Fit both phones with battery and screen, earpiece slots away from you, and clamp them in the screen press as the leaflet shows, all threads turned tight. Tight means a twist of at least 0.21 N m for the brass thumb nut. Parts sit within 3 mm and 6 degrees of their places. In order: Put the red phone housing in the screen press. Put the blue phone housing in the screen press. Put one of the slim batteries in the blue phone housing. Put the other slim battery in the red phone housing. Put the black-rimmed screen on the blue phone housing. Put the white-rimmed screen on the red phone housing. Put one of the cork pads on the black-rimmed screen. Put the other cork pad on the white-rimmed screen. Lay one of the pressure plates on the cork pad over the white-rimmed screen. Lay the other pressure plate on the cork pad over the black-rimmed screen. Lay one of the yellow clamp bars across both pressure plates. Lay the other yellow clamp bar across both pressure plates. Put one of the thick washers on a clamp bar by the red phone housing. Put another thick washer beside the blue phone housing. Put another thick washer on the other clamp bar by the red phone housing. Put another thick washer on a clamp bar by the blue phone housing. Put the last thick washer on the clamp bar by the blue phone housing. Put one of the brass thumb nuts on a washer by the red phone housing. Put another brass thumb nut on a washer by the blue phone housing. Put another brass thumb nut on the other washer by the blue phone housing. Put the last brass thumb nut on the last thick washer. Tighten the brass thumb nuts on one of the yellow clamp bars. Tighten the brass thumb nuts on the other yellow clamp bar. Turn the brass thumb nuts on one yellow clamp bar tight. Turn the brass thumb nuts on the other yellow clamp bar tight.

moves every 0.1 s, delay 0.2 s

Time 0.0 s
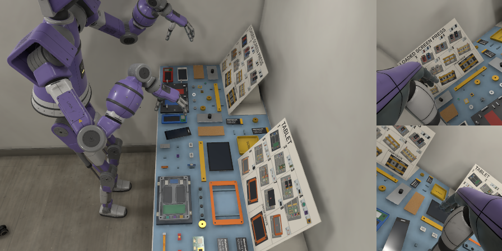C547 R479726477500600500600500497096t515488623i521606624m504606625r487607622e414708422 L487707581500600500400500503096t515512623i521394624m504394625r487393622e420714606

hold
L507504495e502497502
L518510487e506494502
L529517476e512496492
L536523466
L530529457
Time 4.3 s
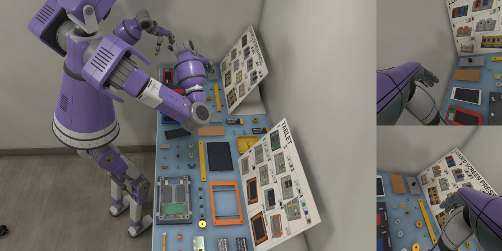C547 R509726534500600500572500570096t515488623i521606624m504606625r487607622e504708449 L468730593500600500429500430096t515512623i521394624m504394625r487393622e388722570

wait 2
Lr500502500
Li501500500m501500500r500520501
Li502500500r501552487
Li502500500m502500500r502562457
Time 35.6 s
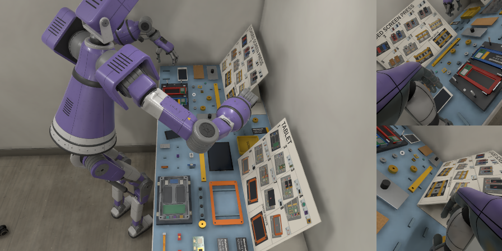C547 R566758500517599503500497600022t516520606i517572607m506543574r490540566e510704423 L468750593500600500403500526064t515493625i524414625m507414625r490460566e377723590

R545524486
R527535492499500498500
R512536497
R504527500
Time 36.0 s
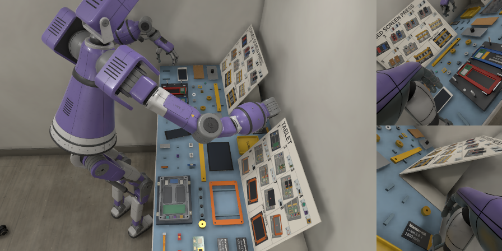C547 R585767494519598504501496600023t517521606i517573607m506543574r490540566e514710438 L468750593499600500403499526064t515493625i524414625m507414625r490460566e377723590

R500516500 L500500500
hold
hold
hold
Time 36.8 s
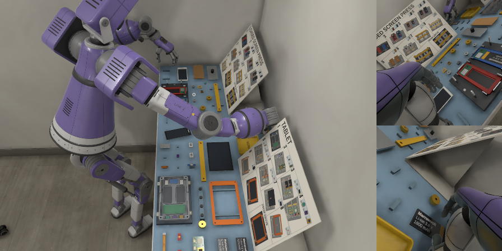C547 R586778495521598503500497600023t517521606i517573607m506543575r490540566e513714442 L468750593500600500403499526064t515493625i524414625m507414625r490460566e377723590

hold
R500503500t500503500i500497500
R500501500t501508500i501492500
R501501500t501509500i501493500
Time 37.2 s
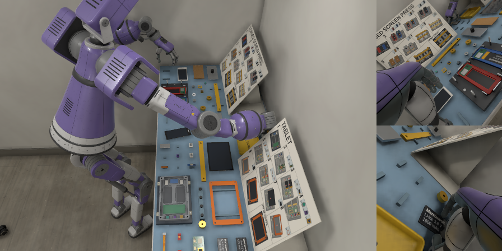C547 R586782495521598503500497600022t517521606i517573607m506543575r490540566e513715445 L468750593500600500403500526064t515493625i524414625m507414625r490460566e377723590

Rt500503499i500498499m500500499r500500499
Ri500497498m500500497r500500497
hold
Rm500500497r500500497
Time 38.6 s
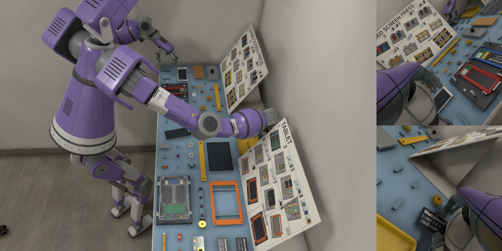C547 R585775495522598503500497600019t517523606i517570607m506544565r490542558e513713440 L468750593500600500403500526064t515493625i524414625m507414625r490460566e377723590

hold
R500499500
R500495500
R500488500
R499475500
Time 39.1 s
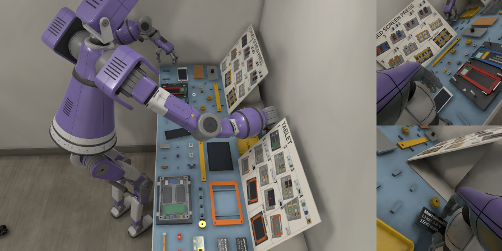C547 R585774495521598503500497600019t517523607i517570607m506544564r490542557e513713440 L468750593499600500403499526064t515493625i524414625m507414625r490460566e377723590

R494465500e502484480
R474466502
R452477504t500506498i501495498
R437490506500500501500t500507498i501494498r500501499
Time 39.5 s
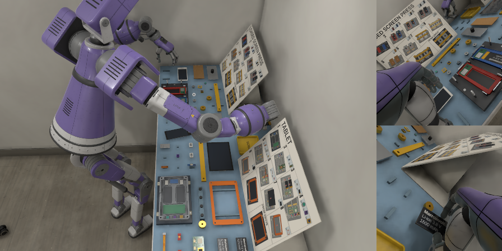C547 R583763495522598503500497600019t517523607i517570607m506544564r490542557e512707431 L468750593500600500403500526064t515493625i524414625m507414625r490460566e377723590

R432496508t500508498i501493498m500501499
R430500509t500509497i501492497
R428500510t501510497i502491497
R429501516i502490496
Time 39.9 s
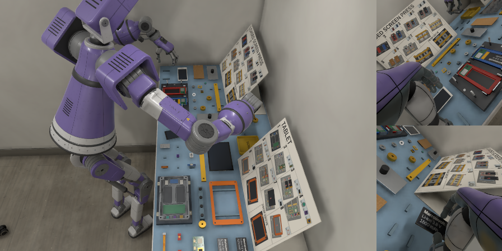C547 R559759497522598502500498600019t517524607i517570608m506545563r490543556e507697413 L468750593500600500403500526064t515493625i524414625m507414625r490460566e377723590

R433501524501499502500
R439501535
R445500543502500502500
R450499550
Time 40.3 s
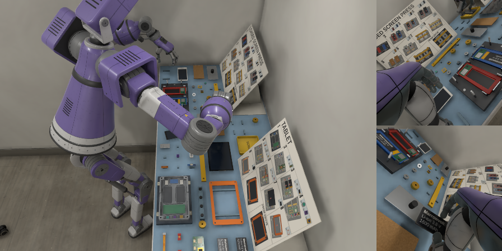C547 R531759505521598503500497600019t517524607i517570608m506545563r490543556e505696411 L468750593499600500403499526064t515493625i524414625m507414625r490460566e377723590

R453499553502501501500
R456499554t500509497i501492497
R455499555502500501500t500506498i500495499
R455499554502500501500t500505498i500496499
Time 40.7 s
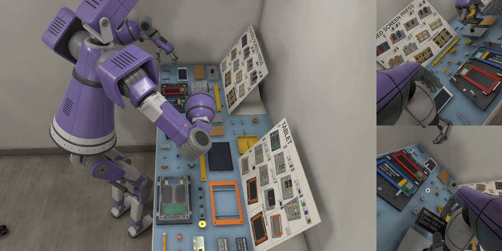C547 R511759525520598505501495600019t517524607i517570608m506545563r490543556e501722428 L468750593499600500403499526064t515493625i524414625m507414625r490460566e377723590

R455500554
R456501553502500501500i501495498
R456502552
R465512541t500506498i501494498
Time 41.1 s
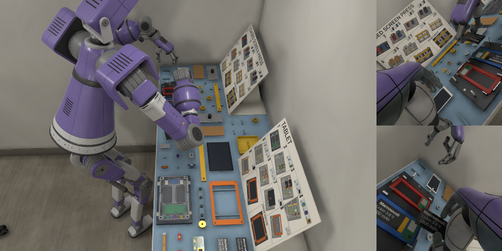C547 R492759548518598506501493600019t517524607i517570608m506545563r490543556e494737454 L468750593499600500403499526064t515493625i524414625m507414625r490460566e377723590

R472523532501501500500t500507497i501493497
R486527517t500508497i501492497
R494524506t500509497i501491496
R500515500t500510497i501490496
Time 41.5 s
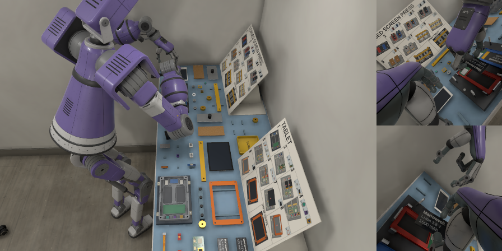C547 R479765564518598507502492600019t517524607i517570608m506545563r490543556e486743467 L468750593499600500403499526064t515493625i524414625m507414625r490460566e377723590

R500507499t500507498i501493497
Rt500504498i501495498
hold
R501501500
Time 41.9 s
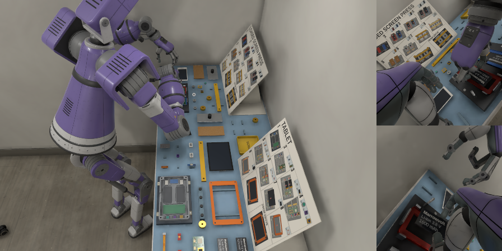C547 R478770565518598508502492600019t517524607i517570608m506545563r490543556e485743466 L468750593500600500403500526064t515493625i524414625m507414625r490460566e377723590

R501505499500499504500
R501510499501498509500
R501512498501497510500
R501511498500498509500
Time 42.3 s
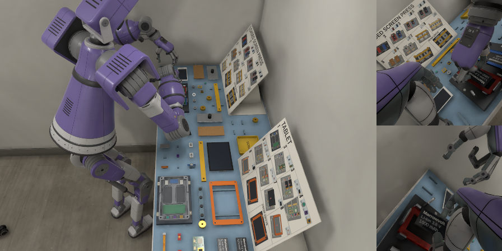C547 R478771564514599508502492600019t517524606i517570608m506545563r490543556e485743465 L468750593500600500403500526064t515493625i524414625m507414625r490460566e377723590

R501509499500499506500
R500509500
R499506499
R498502498
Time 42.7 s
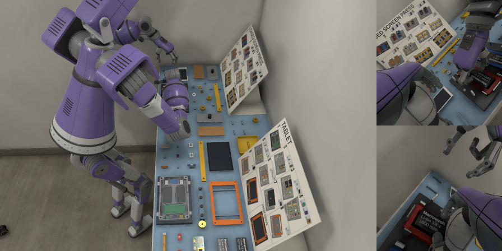C547 R478776564503600509500491600019t517524606i517570608m506545563r490543556e486743463 L468750593500600500403499526064t515493625i524414625m507414625r490460566e377723590

R498501498
R498501498t500503499i500496498m500500501
R498501498t500501500i500498500m500500501
Rt500499500i500501500m500500499
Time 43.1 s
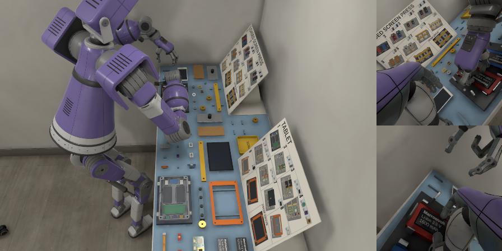C547 R478776564503600509500491600019t517524606i517570608m506545563r490543556e485743462 L468750593500600500403499526064t515493625i524414625m507414625r490460566e377723590

Rt500498500m500500499
Rt500497501i500502500
Rt500496501i500503500
Ri500502500
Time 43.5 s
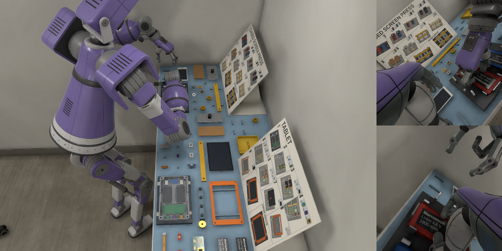C547 R477777563503600509500491600020t516524605i517571608m506545563r490543556e485743462 L468750593499600500403499526064t515493625i524414625m507414625r490460566e377723590

Rt500496501
hold
Rt500497501
hold
hold
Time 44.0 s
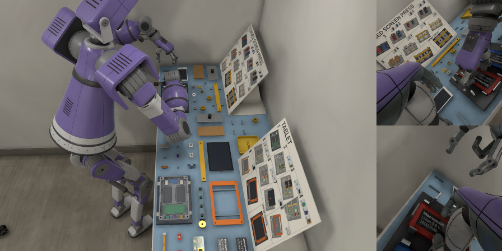C547 R477776563503600509500491600024t516521606i517574608m506545563r490543556e485743462 L468750593500600500403500526064t515493625i524414625m507414625r490460566e377723590

R500484500499500500500t501497501
R500467500498500501500e513492511
R501453502497500502500t501500500m500499504r500499503
R501452501495500502500t500502500m500498507r500499505
R500458501495500502500m500498507r500499505
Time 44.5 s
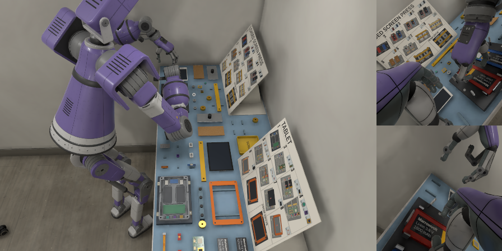C547 R477766563502600506501494600026t517518607i517574608m506545563r490543557e489741466 L468750593499600500403499526064t515493625i524414625m507414625r490460566e377723590

R500470501496500501500t499501500m500500506r500499505
R500484501497499501500m500500505r500499504
Rr500498504
Rm500500502
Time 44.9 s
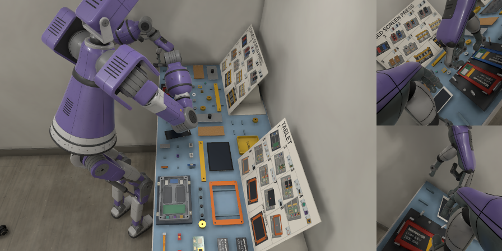C547 R477752563500600501500499600023t517520607i517574608m506543572r490541563e493737474 L468750593500600500403499526064t515493625i524414625m507414625r490460566e377723590

hold
B500500499
B499500494
B496500484
B493499471
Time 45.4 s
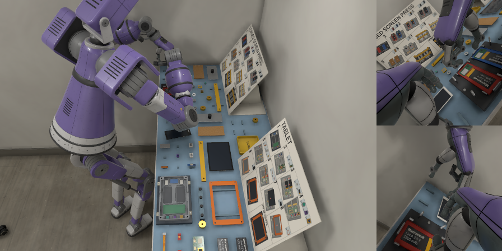C547 R477752563500600500500500600023t516520607i517574608m506543574r490540566e493737473 L469750593500600500404500526064t515493625i524414625m507414625r490460566e377723590

B490499459
B488498447
B486498439
B484498430
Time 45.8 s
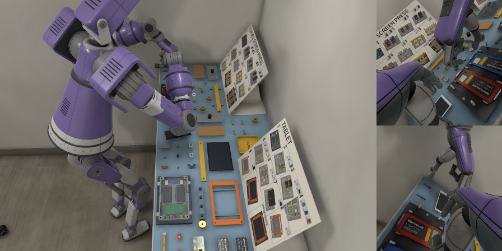C547 R482752554500600500509500600023t516520607i517574608m506543574r490540566e489737461 L476750585499600500406499535064t515493625i524414625m507414625r490460566e386723590

B483499425
B481499419
B481498416
B481498417
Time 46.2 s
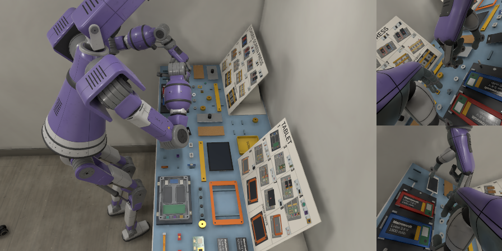C547 R490752532500600500529500596023t516520607i517574608m506543574r490540566e477737439 L490750564499600500415499553064t515493625i524414625m507414625r490460566e404723586

B481498418
B482498424
B483498429
B486499437
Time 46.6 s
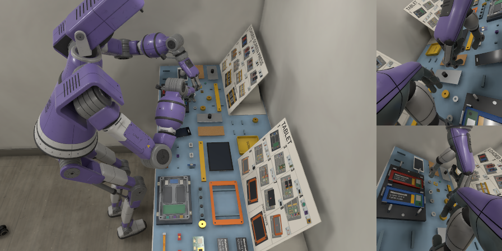C547 R493752505500600500550500586023t516520607i517574608m506543574r490540566e459737418 L501750536499600500430499571064t515493625i524414625m507414625r490460566e422723578

B488499445
B490499455
B492499466
B495499478
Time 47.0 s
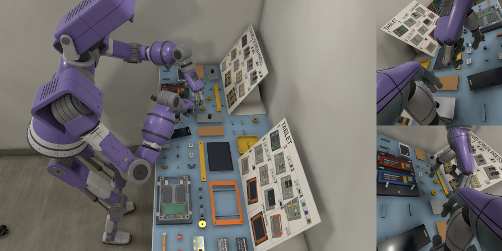C547 R491752486500600500564500576023t516520607i517574608m506543574r490540566e444737406 L504750514500600501443499582064t515493625i524414625m507414625r490460566e433723570

hold
hold
hold
hold
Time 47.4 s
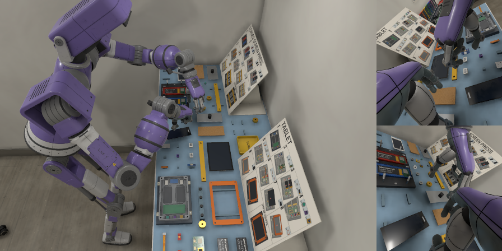C547 R490752479500600500568500573023t516520607i517574608m506543574r490540566e440737404 L504750507500600501448499585064t515493625i524414625m507414625r490460566e436723568

hold
R499504502500493500500t500498500i500502499 L502500515500497500500
R497509505500485500500t499492505i499508504 L505500531500494500500
R496514508500477500500 L507500548500492500500
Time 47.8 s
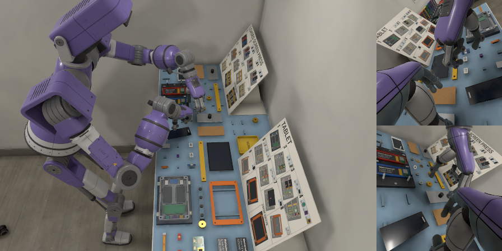C547 R490752480500600500568500573023t516520607i517574608m506543574r490540566e441736403 L504750508500600500448500585064t515493625i524414625m507414625r490460566e435723569

R495517510500472500500t499494504i499505504 L508500556500490500500
R495518511500469500500 L508500555500490500500
R494519511500468500500 L508500548500491500500
R495518511500469500500 L506500536500494500500
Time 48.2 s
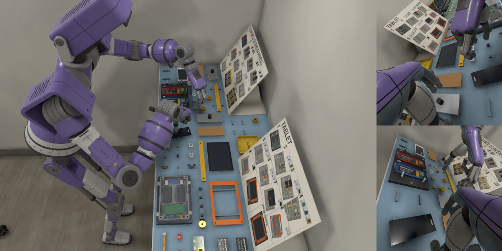C547 R488758483500600500540500592035t515512612i516582612m506543574r490540566e443734402 L507750528500600500437499578064t515493625i524414625m507414625r490460566e428718577

R495517510500470501500 L504500524500496500500
R496516509500473501500 L502500513
R496515508500478500500 L501500504500499500500
R497515506500483500500 L500500500
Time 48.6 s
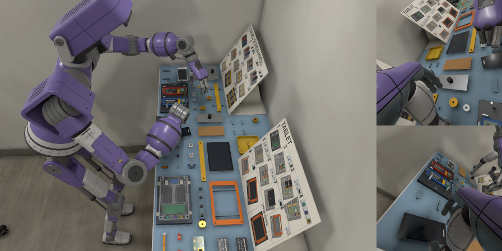C547 R486766487500600500497500600036t515512612i515582613m506543574r490540566e448731406 L509750541500600500431500573064t515493625i524414625m507414625r490460566e426716580

R498513504500488500500
R499509501
hold
hold
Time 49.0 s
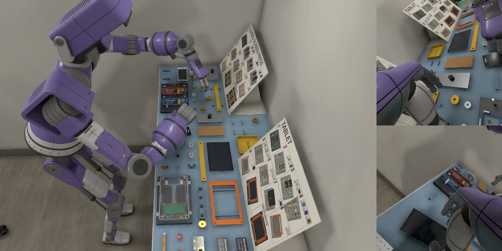C547 R485771490500600500475500597036t515512612i515582613m506543574r490540566e450731410 L509750542500600500431500572064t515493625i524414625m507414625r490460566e426716580

hold
R500508500501500500500
R500516501
R499519501
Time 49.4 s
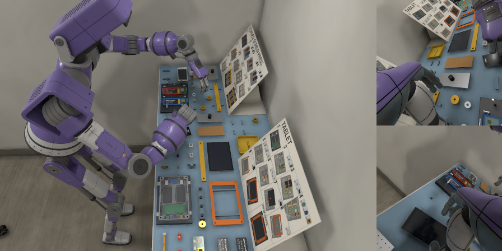C547 R485773490500600500475500597036t515512612i515582613m506543574r490540566e450731410 L509750541500600500431500572064t515493625i524414625m507414625r490460566e426716580

R500515501
R500509500
Rt500503496i500498496
Rt501509495i501492495
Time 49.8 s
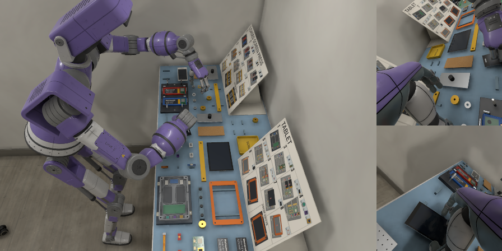C547 R485779490500600501475499597036t515512612i515582613m506543574r490540566e448733411 L509750541500600500431500572064t515493625i524414625m507414625r490460566e426716580

R501500500t501507498i500499500
Rt500503499i500497499m500500499r500500499
Rt500506499i501493498m500500497r500500497
Ri501493497
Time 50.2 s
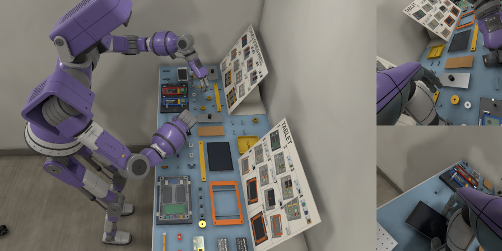C547 R485779490500600501475499597029t516517609i516579610m506543574r490540566e448733411 L509750541500600500431500572064t515493625i524414625m507414625r490460566e426716580

Rm500500497r500500497
Rt501508498i501493498m500500497r500500497
Ri501492498m500500497
R500499500t500509498i501491498m500500497r500501497
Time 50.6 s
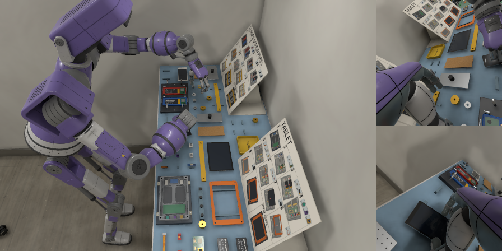C547 R485779490500600501475499597030t516516609i516578609m506544570r490540562e448733411 L509750541500600500431500572064t515493625i524414625m507414625r490460566e426716580

R500495500
R500488500t500510498m500500497r500501497
R500473501
R500462506i501490497m500500497r500501498
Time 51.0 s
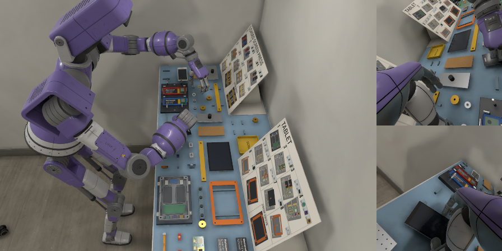C547 R485777490500600501475499597030t516516608i516578609m506544567r490541558e448732410 L509750541500600500431500572064t515493625i524414625m507414625r490460566e426716580

R498463526501503501500
R494472549501506502500
R492485565501508502500m500501499r500501499
R493494570501509501500
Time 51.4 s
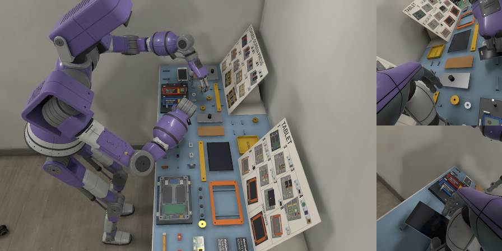C547 R484763500498600502479498598030t516516608i516578609m506544564r490542557e453729417 L509750541500600500431500572064t515493625i524414625m507414625r490460566e426716580

R492499571501509501500e506490552
R492500568502509501500e512479545
R494505562502508501500e513473539
R496513549502506501500e509476533
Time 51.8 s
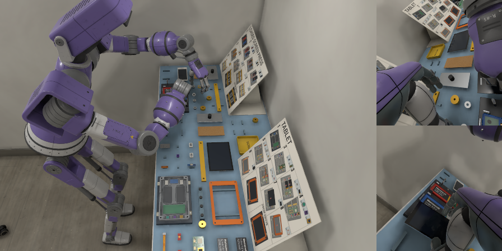C547 R481762529496600503491497600030t516516608i516578609m506545563r490543556e457725438 L509750541500600500431500572064t515493625i524414625m507414625r490460566e426716580

R497519531501504501500e505484522
R499520513e502493510
R501514503501501499500e500498502
hold
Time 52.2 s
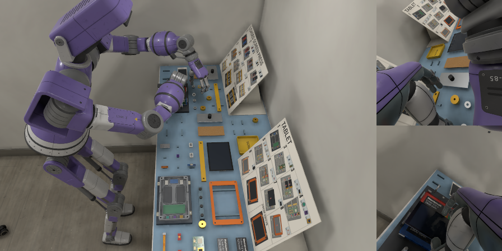C547 R479768543495600503497497600030t516516608i516578609m506545563r490543556e459717448 L509750542500600500431500572064t515493625i524414625m507414625r490460566e426716580

hold
hold
R500509500500500502500e501499502
R499517500499500504500e500498505
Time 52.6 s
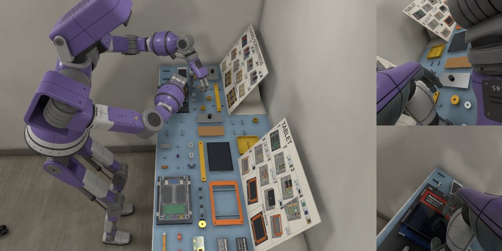C547 R479769543496600504498496600030t516516608i516578609m506545563r490543556e459717448 L509750541500600500431500572064t515493625i524414625m507414625r490460566e426716580

R500517499e500498505
R500512500e500497503
R501506499e502497501
R502503499e503497500
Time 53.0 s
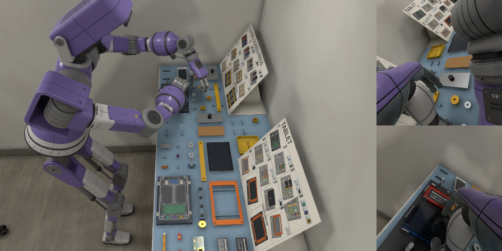C547 R479775543492600503498496600030t516516608i516578609m506545563r490543556e459716450 L509750541500600500431500572064t515493625i524414625m507414625r490460566e426716580

R503501498e502498499
R503500498e501499499
Re500499499
Rt500507498i501493498
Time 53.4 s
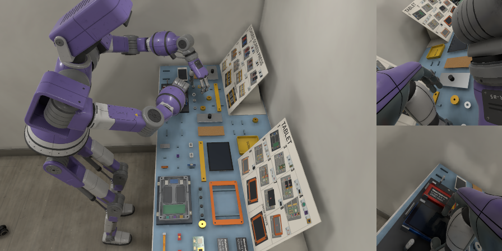C547 R480776543492600503497496600030t516516608i516578609m506545563r490543556e460715450 L509750541500600500431500572064t515493625i524414625m507414625r490460566e426716580

R501498499t500503500i500497500
R501497499t500499501i500500501
R501497500t500498502i500501502
Rt500497503i500502504
